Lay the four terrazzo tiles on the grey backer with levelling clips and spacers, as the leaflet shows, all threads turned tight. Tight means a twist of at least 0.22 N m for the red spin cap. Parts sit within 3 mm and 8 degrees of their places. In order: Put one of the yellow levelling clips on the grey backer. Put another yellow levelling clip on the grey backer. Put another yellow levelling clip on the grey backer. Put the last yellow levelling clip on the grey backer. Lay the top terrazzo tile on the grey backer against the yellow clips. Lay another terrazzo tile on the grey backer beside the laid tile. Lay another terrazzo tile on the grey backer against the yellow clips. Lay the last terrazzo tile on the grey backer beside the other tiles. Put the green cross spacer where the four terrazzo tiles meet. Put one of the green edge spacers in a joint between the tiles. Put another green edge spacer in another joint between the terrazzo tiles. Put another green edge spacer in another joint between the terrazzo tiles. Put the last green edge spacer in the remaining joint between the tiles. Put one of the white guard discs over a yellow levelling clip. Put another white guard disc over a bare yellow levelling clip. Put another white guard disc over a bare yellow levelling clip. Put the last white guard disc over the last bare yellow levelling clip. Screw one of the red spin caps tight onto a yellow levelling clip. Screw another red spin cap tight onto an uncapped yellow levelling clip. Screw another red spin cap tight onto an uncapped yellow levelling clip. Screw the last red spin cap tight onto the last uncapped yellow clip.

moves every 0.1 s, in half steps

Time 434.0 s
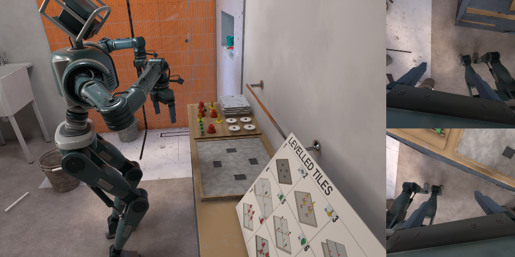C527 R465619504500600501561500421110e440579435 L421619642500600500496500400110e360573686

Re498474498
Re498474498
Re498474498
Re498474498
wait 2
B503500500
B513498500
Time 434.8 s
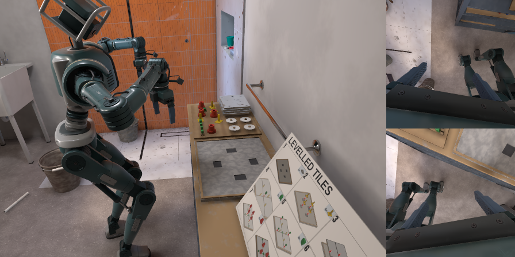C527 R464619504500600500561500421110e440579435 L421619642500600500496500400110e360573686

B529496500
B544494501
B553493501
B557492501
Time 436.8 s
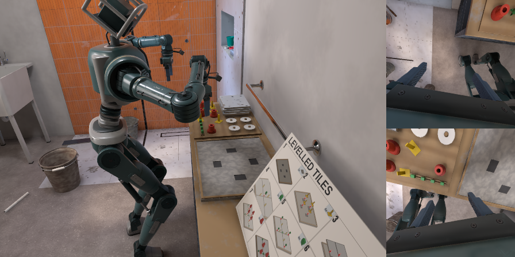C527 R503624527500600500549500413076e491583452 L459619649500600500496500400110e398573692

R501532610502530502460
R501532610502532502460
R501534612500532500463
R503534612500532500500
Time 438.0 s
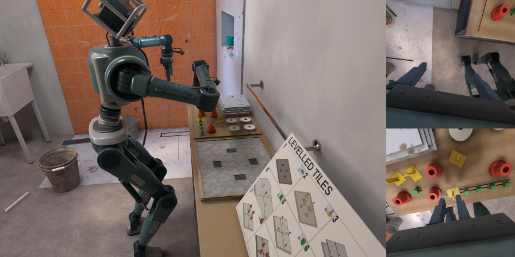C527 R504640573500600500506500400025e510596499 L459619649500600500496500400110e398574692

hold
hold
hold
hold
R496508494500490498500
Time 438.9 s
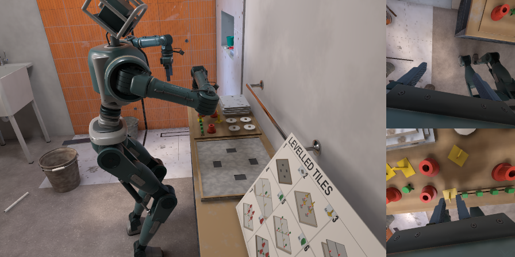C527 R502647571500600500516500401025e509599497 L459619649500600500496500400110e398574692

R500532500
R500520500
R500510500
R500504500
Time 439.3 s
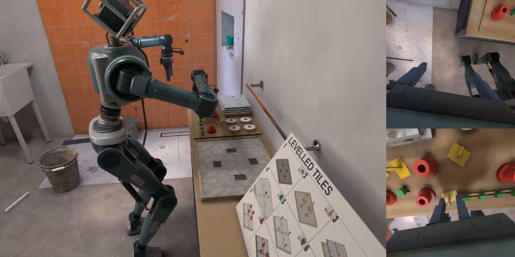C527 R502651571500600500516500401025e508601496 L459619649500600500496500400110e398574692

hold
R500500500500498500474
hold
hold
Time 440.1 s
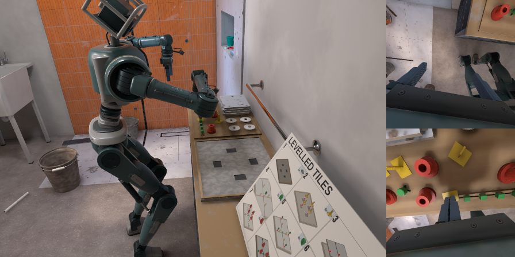C527 R502651571500600500516500401001e508601496 L459619649500600500496500400110e398574692

R500482498
R500462496
R502438492
R507428486
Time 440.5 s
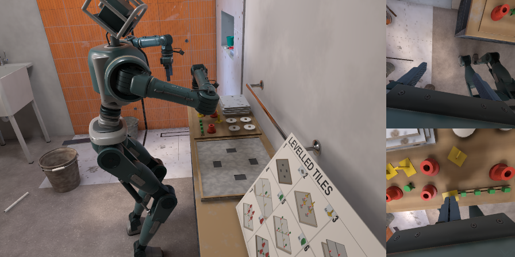C527 R502642570500600500516500401001e509598496 L459619649500600500496500400110e398574692

R518442463500502500500
R530464438e496470434
R543486415500502500500e485478415
R550496405500504498500
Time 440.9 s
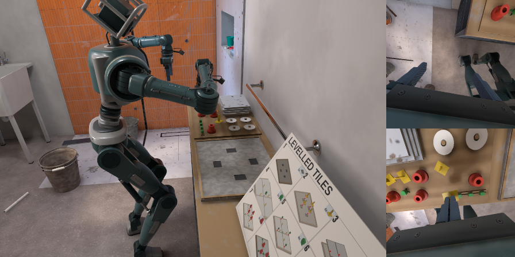C527 R509635556500600500515500401001e508592485 L459619649500600500496500400110e398573692

R552502401
R552500399500502500500
R552500399500502500500
R552502399498504500500
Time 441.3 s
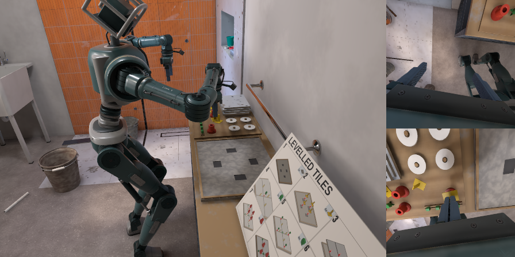C527 R519635537500600500513500401001e500590465 L459619649500600500496500400110e398573692

R554502398498504498500
R554500398
R552500399500502498500
R552502399500504500500
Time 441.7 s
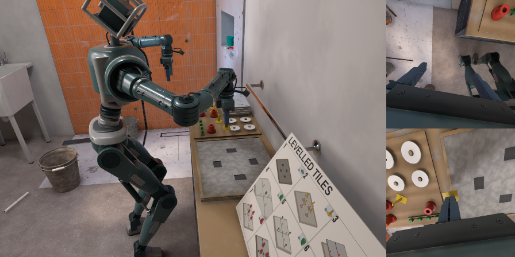C527 R531636513500600500511500401001e490587452 L459619649500600500496500400110e398573692

R552500399e466482464
R552500399498504498500e470480470
R552500399498504498500
R552500399
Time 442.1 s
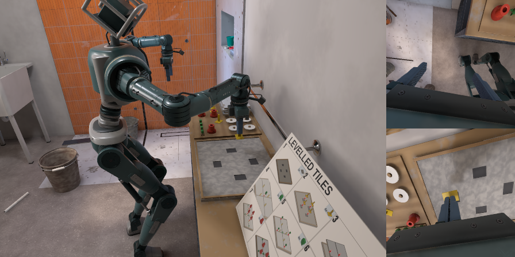C527 R541636492500600500508500400001e484583445 L459619649500600500496500400110e398573692

R552500401500502500500
R548502405500504498500
R539506421
R528512442
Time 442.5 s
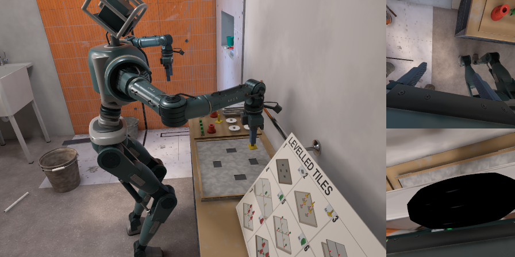C527 R550637474500600501506500400001e481583444 L459619649500600500496500400110e398573692

R520526465
R513540481
R505548490
R504542498
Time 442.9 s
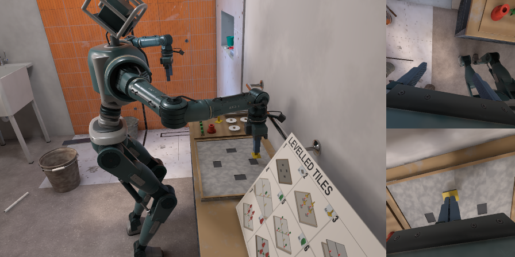C527 R552643470501600500506500400001e482584444 L459619649500600500496500400110e398573692

R500526502
R500512502
hold
hold
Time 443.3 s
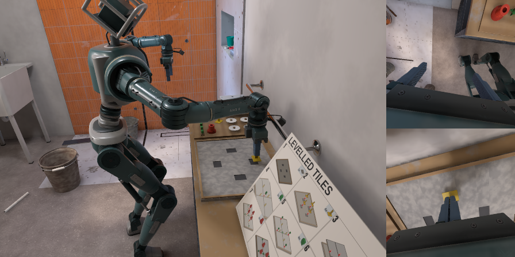C527 R552647470500600500506500400001e482585444 L459619649500600500496500400110e398573692

hold
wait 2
R492506502500502500500
R486512503
R486514501
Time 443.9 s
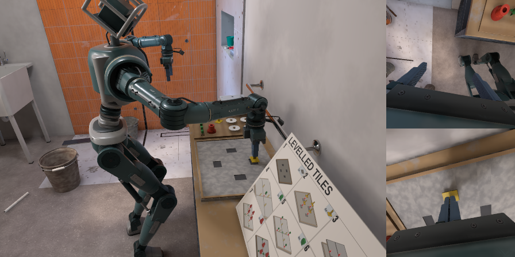C527 R551649470501600500505500400001e481586444 L459619649500600500496500400110e398573692

R492510500
R496506500
hold
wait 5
R500504498
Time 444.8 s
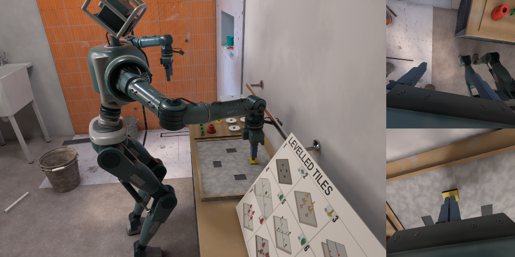C527 R550650470500600500505500400001e480586443 L459619649500600500496500400110e398573692

R500506498
R500508500
R500510500
hold
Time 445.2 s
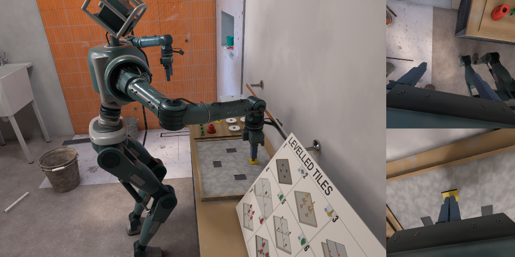C527 R550650470501600500505500400001e480586443 L459619649500600500496500400110e398573692

R500500500
hold
hold
hold
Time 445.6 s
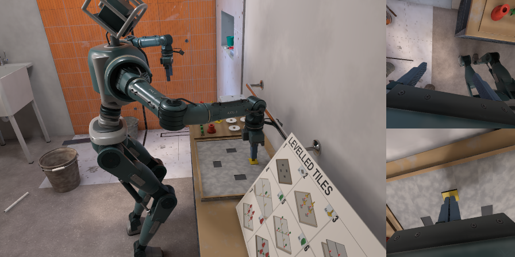C527 R550650470500600500505500400001e480586443 L459619649500600500496500400110e398573692

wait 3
R500498500
hold
R502498500
R502500502
R502504502
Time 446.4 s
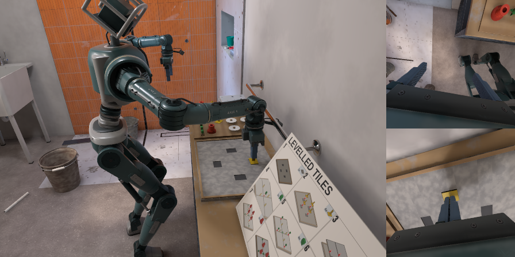C527 R550650470500600500505500400001e481586443 L459619649500600500496500400110e398573692

R500508500
R500510500
R500508500
hold
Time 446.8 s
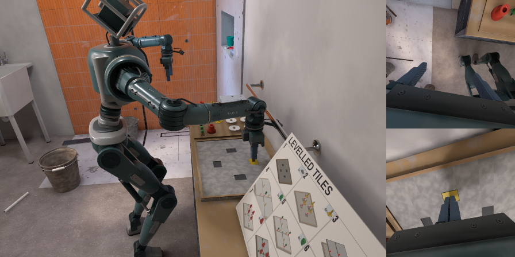C527 R550651470501600500505500400001e481586444 L459619649500600500496500400110e398573692

R500502500
hold
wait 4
R500502500500500500513
hold
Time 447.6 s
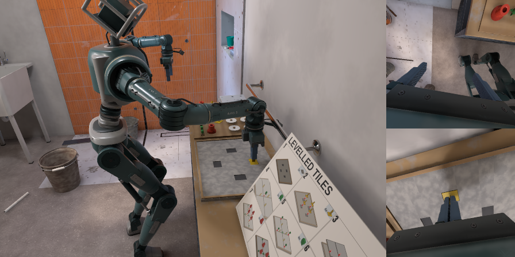C527 R550651470500600500505500400002e481586444 L459619649500600500496500400110e398573692

R502500500
hold
hold
R500486500
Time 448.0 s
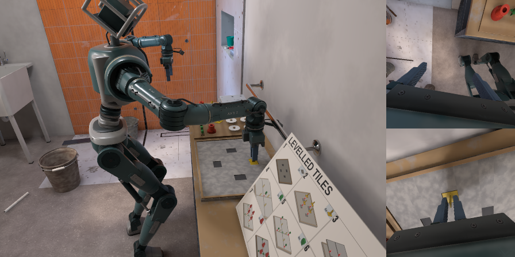C527 R550651470500600500505500400014e481586444 L459619649500600500496500400110e398573692

R498466500500500500512
R497448508500502500500
R493438520500504500500
R487448549500510500500
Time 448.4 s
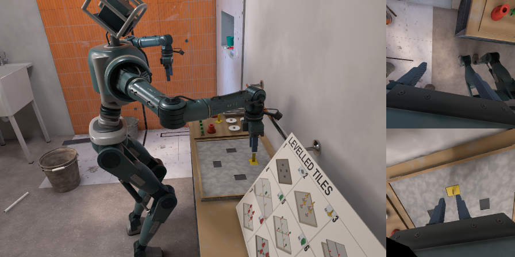C527 R550642472501600500504500400026e481584443 L459619649500600500496500400110e398573692

R479472577500518502500
R474492600500524502500
R471500608500526502500
R469502610500526502500
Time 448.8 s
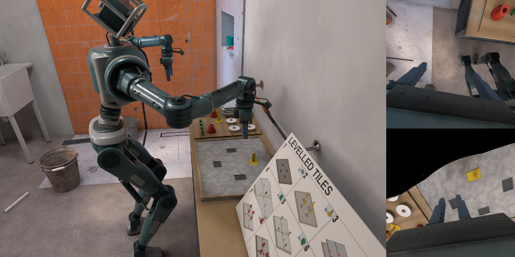C527 R544638494500600499486499401026e485586447 L459619649500600500496500400110e398573692

R469502614502528504500e538510538
R469502614502528504500e543510545
R469500612500528502500
R469502612500526502500
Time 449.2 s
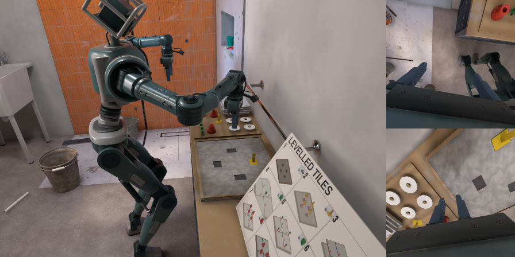C527 R538638517499600498467498406026e494589456 L459619649500600500496500400110e398573692

R471500612500526502500
R471500612500528502500
R469500612502528502500
R469502610502528502500
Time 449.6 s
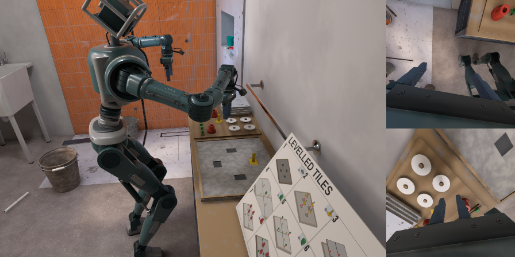C527 R532639541498600498449498414026e503593472 L459619649500600500496500400110e398573692

R469502612500526504500
R472502604500524504500
R477502588500522502500e519504575
R484506561500516500500e511500551
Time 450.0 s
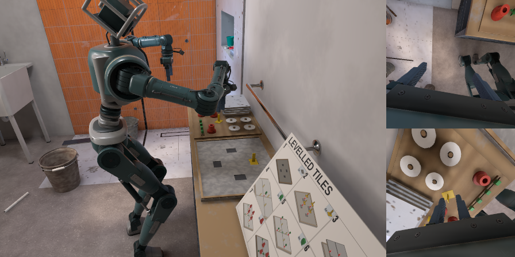C527 R526639561497600498436496424026e508596489 L459619649500600500496500400110e398573692

R490512537500508500500
R495516516500504500500
R498514504
R500508500
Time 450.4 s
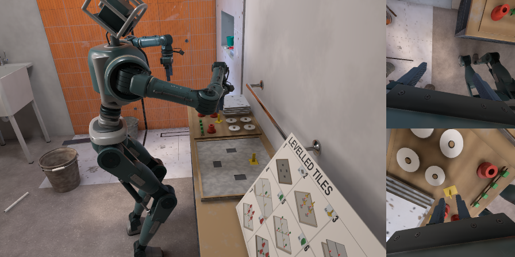C527 R525642564497600498433496426026e509597494 L459619649500600500496500400110e398573692

hold
hold
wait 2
R500512500502490500500
R500524502502480500500
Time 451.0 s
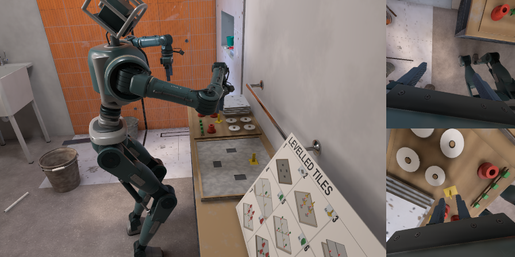C527 R526643564497600498435497424026e508597493 L459619649500600500496500400110e398573692

R502532502500482500500
R502532502500490500500
R500528500
R500524500500498500500
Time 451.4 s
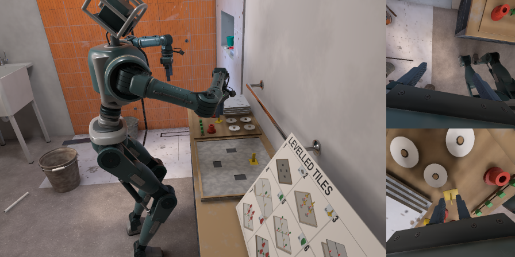C527 R526649565497600499442497418026e508600493 L459619649500600500496500400110e398573692

R500516500
R500510502
hold
hold
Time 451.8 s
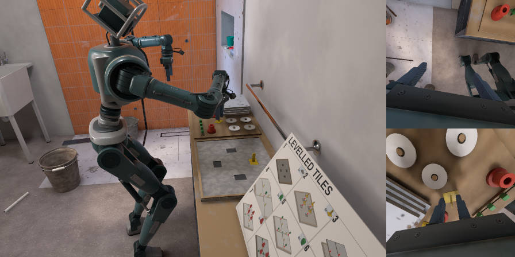C527 R526652565497600498443497418026e507601494 L459619649500600500496500400110e398573692

R500500500500500500474
hold
hold
hold
